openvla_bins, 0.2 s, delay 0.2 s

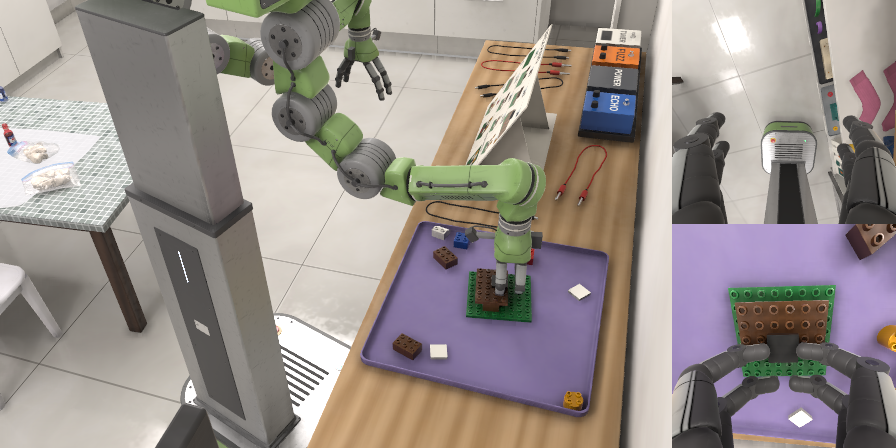R 349 120 1415, 9 77 63, 19 -64 75, 25, tips 19 -21 131, 18 20 131, -18 12 128, -18 -13 128. L 76 -384 1962, 8 77 64, 79 34 -51, 126, tips 18 74 147, 18 -74 147, -18 -74 147, -18 74 147. Base. Camera 1068, -9 -77 -64

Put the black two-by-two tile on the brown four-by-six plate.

128 129 129 128 128 128 21 128 128 128 128 128 128 128 128 128 128 128 128 128 128 128 128 128 128 255 128 128 128 128 128 128 128 128 128 128 128 128 128 128 128
